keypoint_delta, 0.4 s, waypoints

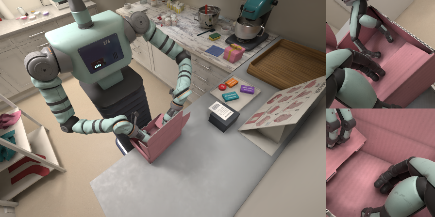R -115 755 379, 31 87 39, 68 9 -73, 35, tips 13 15 104, 18 63 105, 4 62 105. L -14 709 443, 6 100 6, 71 -8 70, 51, tips 13 -7 104, 18 -69 105, 3 -71 105. Base. Camera 1676, -6 79 60, 100 7 0

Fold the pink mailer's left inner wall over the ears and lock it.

R500505500495499505501501499t500500500i500500500m498503502 L498522496492502493506499507t500493500i500501500m501502501 B500500500
